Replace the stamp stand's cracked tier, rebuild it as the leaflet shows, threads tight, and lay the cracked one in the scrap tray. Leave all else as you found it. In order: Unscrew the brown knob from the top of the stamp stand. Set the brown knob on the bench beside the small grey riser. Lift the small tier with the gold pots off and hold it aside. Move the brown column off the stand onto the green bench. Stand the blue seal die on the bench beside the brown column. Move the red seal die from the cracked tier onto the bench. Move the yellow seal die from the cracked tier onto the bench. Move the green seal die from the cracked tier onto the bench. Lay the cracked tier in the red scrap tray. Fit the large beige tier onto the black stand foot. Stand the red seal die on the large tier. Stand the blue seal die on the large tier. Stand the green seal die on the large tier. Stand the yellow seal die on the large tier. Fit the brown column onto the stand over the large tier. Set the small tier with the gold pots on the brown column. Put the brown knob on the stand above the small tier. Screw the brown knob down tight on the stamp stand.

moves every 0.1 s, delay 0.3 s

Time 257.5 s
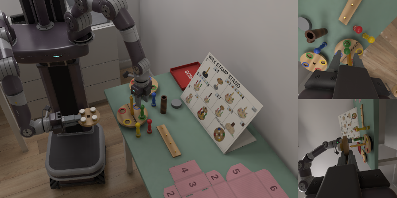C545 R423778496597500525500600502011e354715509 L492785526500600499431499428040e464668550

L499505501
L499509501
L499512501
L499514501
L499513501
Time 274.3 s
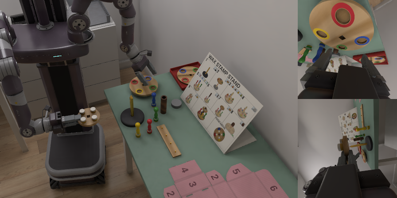C545 R423778496597499525500600502011e354715508 L500803588553581476542499591094e467686603

Re498501505 Le494501499
Re498501505
L500498501
hold
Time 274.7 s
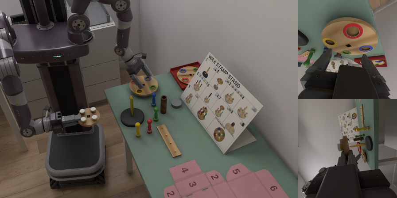C545 R423778496597500525500600502011e354715508 L495805586554581477541499591094e465689600

hold
L499500501
L498501501
L497503501
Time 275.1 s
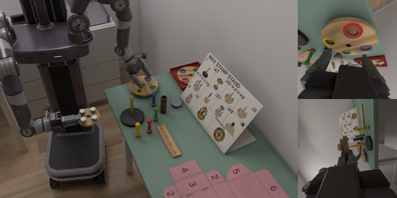C545 R423778496597500525500600502011e354715509 L495804586554581477541499591094e464688600

L496505501
Re499501503 L496507501e500504500
L497508502e501509502
L498508502e504509502
